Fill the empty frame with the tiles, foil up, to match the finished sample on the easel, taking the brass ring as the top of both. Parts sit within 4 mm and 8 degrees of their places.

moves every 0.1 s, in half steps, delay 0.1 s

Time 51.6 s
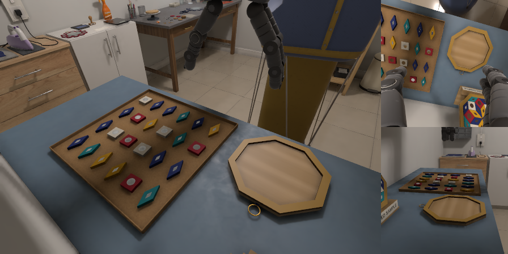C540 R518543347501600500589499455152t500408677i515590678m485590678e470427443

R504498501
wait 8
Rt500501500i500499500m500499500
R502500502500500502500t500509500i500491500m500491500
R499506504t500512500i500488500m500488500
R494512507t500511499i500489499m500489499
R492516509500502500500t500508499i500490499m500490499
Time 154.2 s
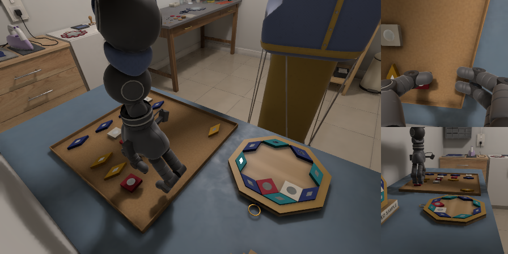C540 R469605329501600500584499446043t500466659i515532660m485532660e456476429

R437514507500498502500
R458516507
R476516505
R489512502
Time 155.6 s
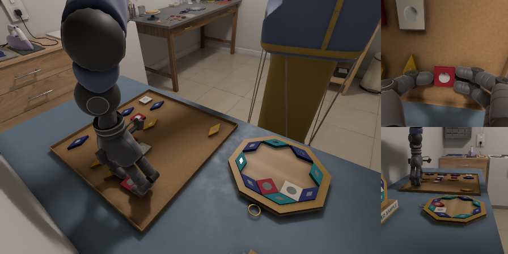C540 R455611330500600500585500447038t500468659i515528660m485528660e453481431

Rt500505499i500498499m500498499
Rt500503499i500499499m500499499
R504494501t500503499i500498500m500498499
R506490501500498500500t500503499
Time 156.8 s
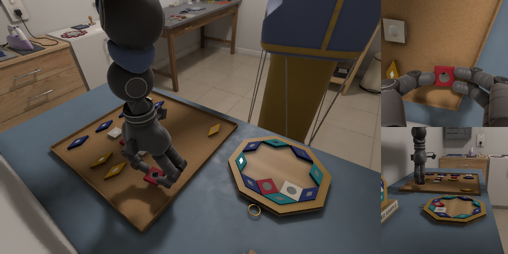C540 R475604330500600500591500458033t500471659i515527660m485527660e455475430

R607488496502480500500
R607488498502482498500m500495499
R607488498500482498500t500505498m500496499
R604492500500480500500e528494465
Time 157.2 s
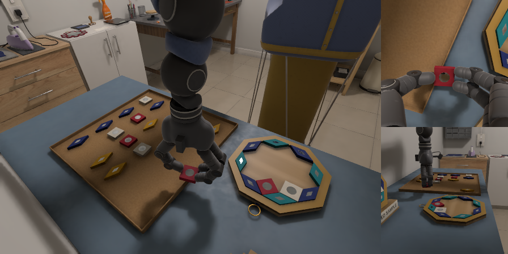C540 R497602329499600500596501471033t500471659i515527660m485527660e461472423

R609494498500480500500e536494456
R609494497500480498500e535496458
R609496497500480498500i500496499e538500457
R607496498500482500500e540500455
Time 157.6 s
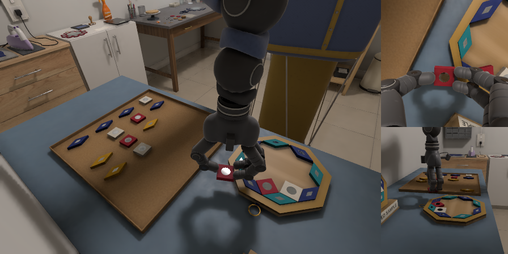C540 R519601329500600500599500485033t500471659i515527660m485527660e468470415

R607496498500482500500i500496498e545502452
R607498498500480498500e547504453
R609500498500480498500e549504453
R607502498500482498500t500504498e551504454
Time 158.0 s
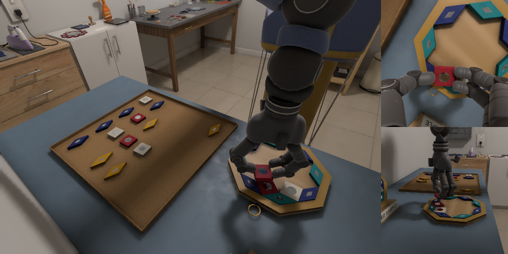C540 R541601328500600500600500499033t500471659i515527660m485527660e478469405

R600506499500482500500
R586508500500484500500
R567510500500488500500
R547512500500492498500
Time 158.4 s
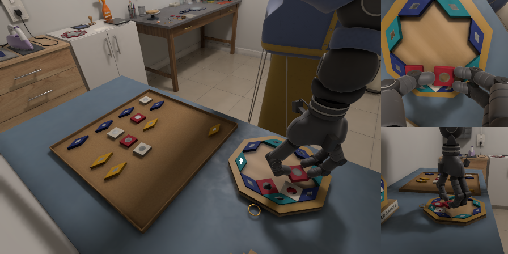C540 R561603328499600500599501511033t500471659i515527660m485527660e489469396

R531512500
R515508499498498500500
R508506500498498500500
hold
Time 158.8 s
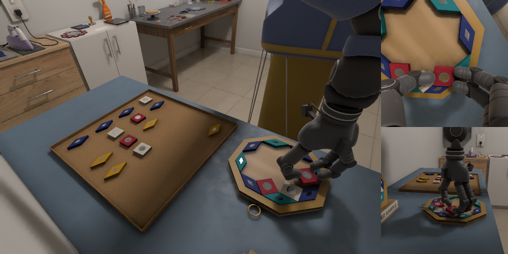C540 R566605328500600500599500514033t500471659i515527660m485527660e493472392

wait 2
R502498500
R500500500
R500502500500502500500
R502504500
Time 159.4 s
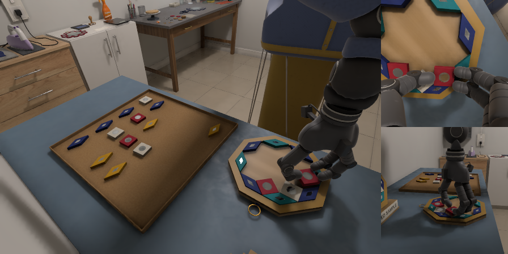C540 R566606328500600500599500515033t500471659i515527660m485527660e492472392

R502506500
R502506500
R503504503
R503504503
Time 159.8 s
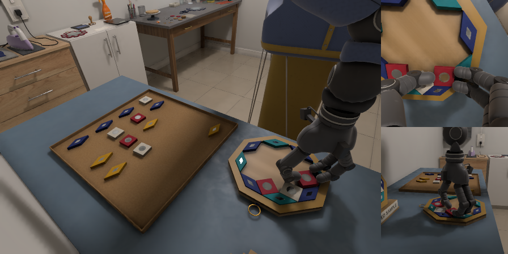C540 R566607327500600500599500514033t500471659i515527660m485527660e492473392

R504502499
R505500495
hold
R504498499
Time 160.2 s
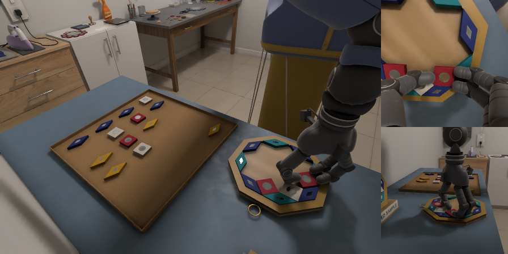C540 R566608327500600500599500514033t500471659i515527660m485527660e493474391

hold
R504496501
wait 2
Ri500497499m500498499
Rt500501500i500499500m500499500
Rt500499500i500501500m500501500
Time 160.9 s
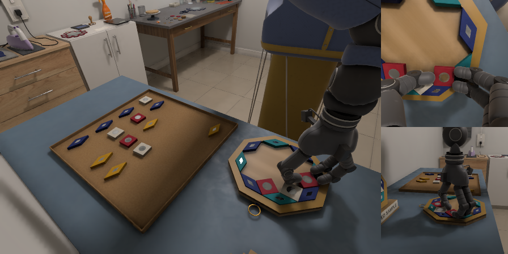C540 R567608327500600500599500514033t500471659i515527660m485526660e493474391

Rt500498500i500502500m500502500
Rt500496500i500504500m500504500
Rt500496500i500505500m500505500
hold
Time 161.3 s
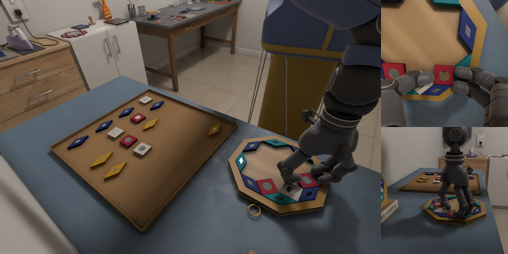C540 R567608327500600500599500514039t500468659i515529660m485529660e493474391

Ri500502500
hold
R502494500
R502488500
R495478503t500501500e501482504
R484474507500502502500e489482512
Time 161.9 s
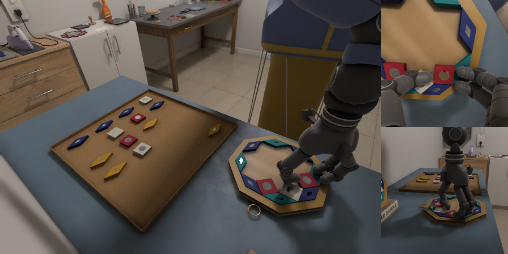C540 R567607327500600500599500514044t500466659i515532660m485532660e493474391

R460474514500508502500e472484525
R439478520500512500500
R417482525500516500500
R403488533502518500500
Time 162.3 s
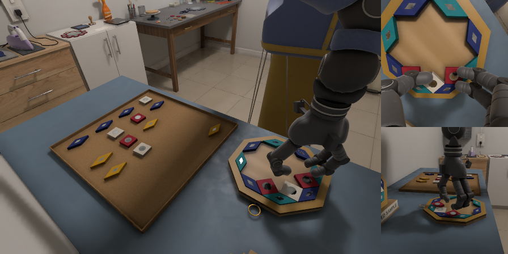C540 R559603329500600499600500509043t500467659i515532660m485532660e487469397

R397492533502518500500e432502561
R397494533500518500500e435500564
R399496534500518500500e439500565
R399496534500518500500
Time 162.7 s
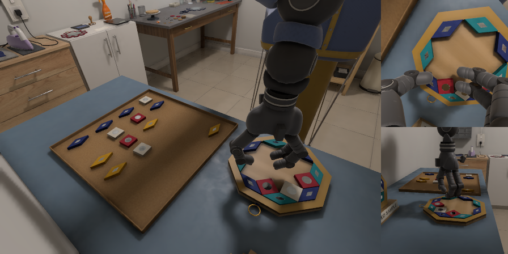C540 R540601335500600500600500498043t500467659i515532660m485532660e473469410

R397498533502518502500
R397500533502518502500e447508565
R399500534500520500500e451506565
R399502534500520500500
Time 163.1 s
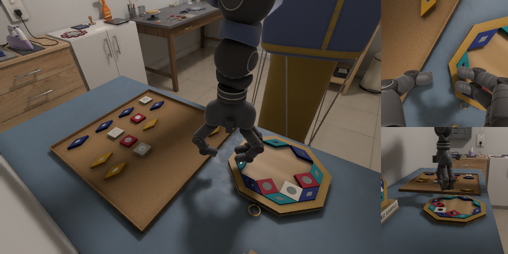C540 R518601342500600500599500485043t500467659i515532660m485532660e461469425

R399504534500518502500
R397504533502518502500e463512560
R399506534502518502500e468510557
R399506532500518502500e467514558
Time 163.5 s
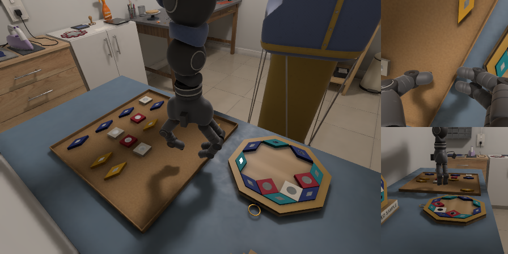C540 R493602349500600500595500469043t500467659i515532660m485532660e451471439

R399508532500518502500e467518558
R401510534500518500500e472518553
R410514530500516500500e479518543
R428514523500514502500
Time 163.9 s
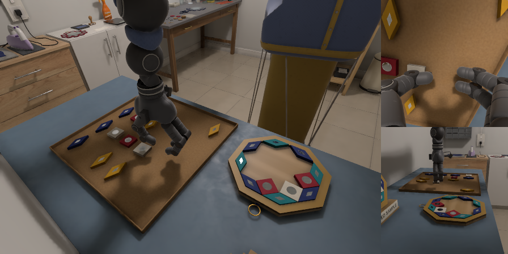C540 R471605356501600500590500457043t500467659i515532660m485532660e444473452

R450516516500510502500
R467516513500506502500
R482512506
R493510503500502502500
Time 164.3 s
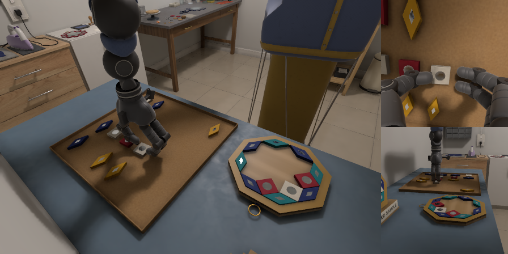C540 R459608360501600500587499451043t500467659i515532660m485532660e441476457

R500508502
R504504501
R504500501
hold
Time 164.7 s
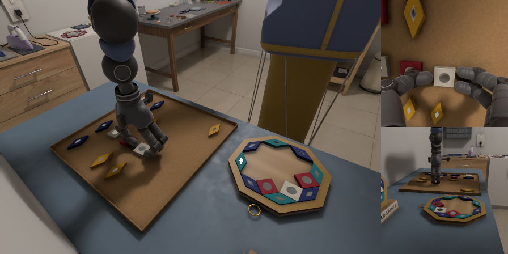C540 R457611360500600500586500450043t500467659i515532660m485532660e441478458

hold
hold
Rt500505500i500496500m500495500
Rt500506500i500495500
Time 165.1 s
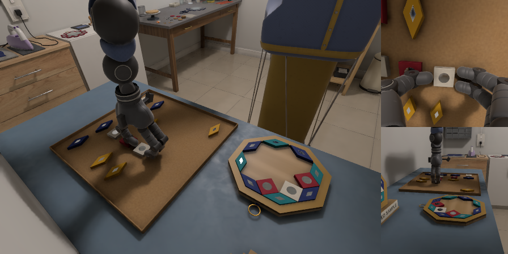C540 R457611360500600500586500450043t500467659i515532660m485532660e441478457

Ri500495500m500495500
Rt500500499i500500499m500499499
Rt500501498i500499499m500498498
R504492501t500502499i500498500m500497499
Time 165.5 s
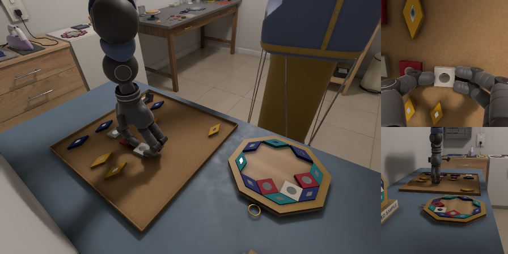C540 R457611360500600500586500450035t500471659i515528660m485528660e441478457

R506486499i500498500m500498500
R517478497
R529476496t500503499i500497499m500497499
R550474494502502500500t500504498e511486478
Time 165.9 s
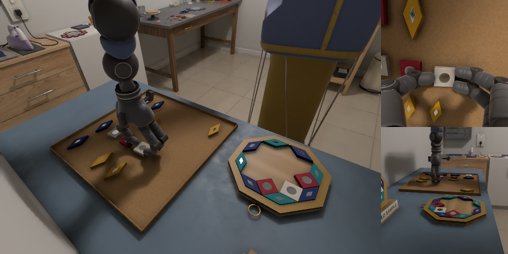C540 R459609360500600500586500450034t500471658i515528660m485527660e441477458

R568476490t500505498i500496499m500496499
R589476484500502500500
R600480482t500506498m500495499e519496457
R608482482500502500500i500495498m500495498e523494450
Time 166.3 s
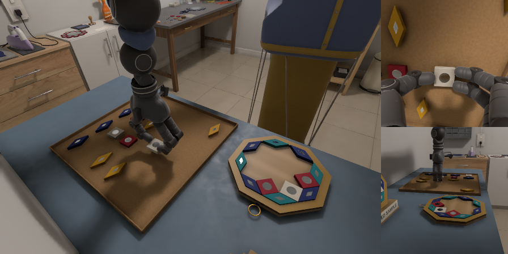C540 R472605358500600500586500448034t500471659i515527660m485527660e444474453

R610486480500504500500t500507497i500494498m500494498e526496446
R608488480500504498500e529500443
R608490482500504498500t500506498i500495498m500495498e528502445
R608490482e530502443
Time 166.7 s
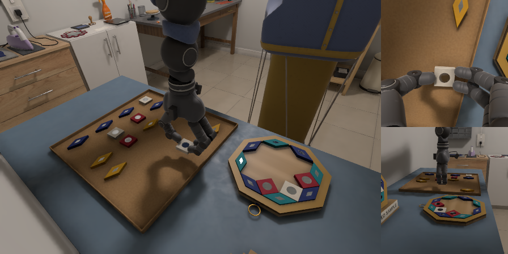C540 R491602354499600500585501447033t500472659i515527660m485527660e449472442

R608494482500502500500t500505498e536502438
R608494482500502500500e540504435
R610494482500504498500e540504439
R610496482i500496498m500496499e544508436
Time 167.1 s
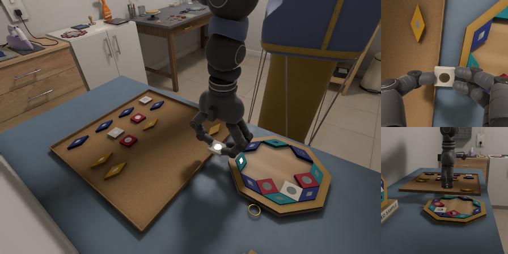C540 R514601350499600500583501445033t500471659i515527660m485527660e457471428

R608496480500502500500e547510434
R610498480500502500500e551510433
R610500480498504498500e554508436
R608502482
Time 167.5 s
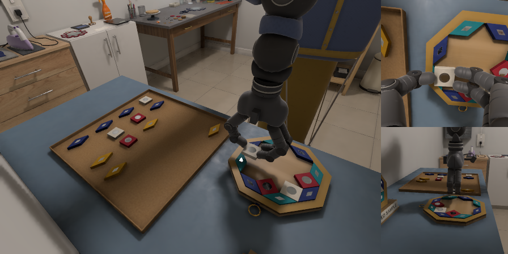C540 R536601346499600501582501443033t500472659i515527660m485527660e468472414

R606504482498502500500
R596506483500502500500t500504498
R580510488500502500500e551514452
R559510492
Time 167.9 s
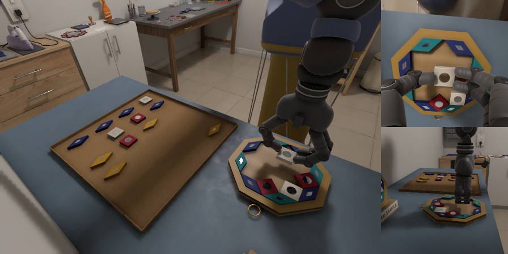C540 R558602342500600500581500441033t500472659i515527660m485527660e481474401

R540510494498502500500
R523510497
R513510499
hold
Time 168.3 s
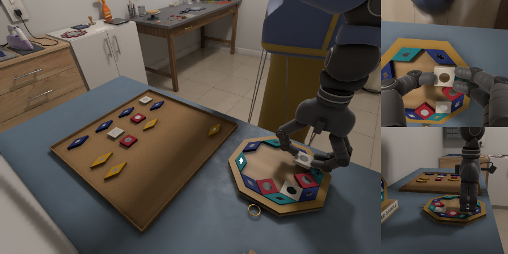C540 R569605341500600500580500440033t500471659i515527660m485527660e487476395

hold
R502498500
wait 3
R502498502
R499500504
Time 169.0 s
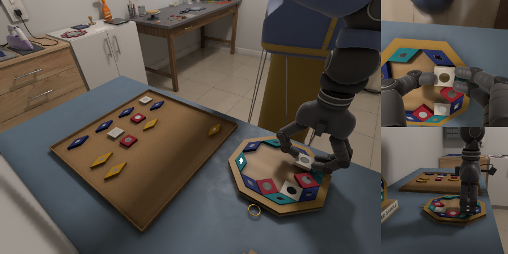C540 R570606340500600500580500440033t500471659i515527660m485527660e487477395

hold
R502502502
R504504501
R502506500
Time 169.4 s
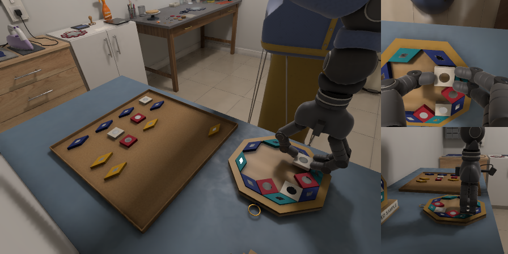C540 R570606341500600500580500440033t500471659i515527660m485527660e487477395

R502506500
R502504500
R506502501
hold
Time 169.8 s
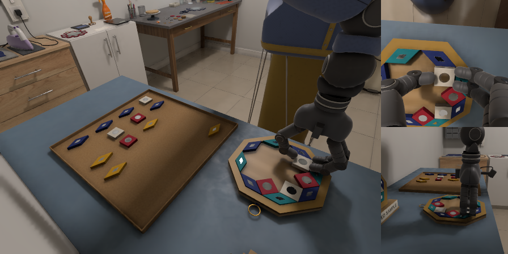C540 R570608341500600500580500440033t500471659i515527660m485527660e487479394

R508498502
hold
hold
hold
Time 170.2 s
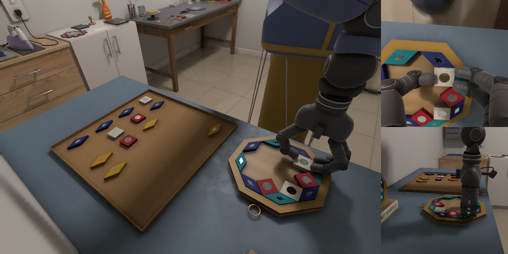C540 R570608341500600500580500440033t500471659i515527660m485527660e488479394

Rt500502499i500498499m500498499
Rt500499500i500499500m500499500
Rt500498500i500502500m500502500
Rt500497500i500503500m500503500
Rt500496500i500505500m500506500
Rm500504500
hold
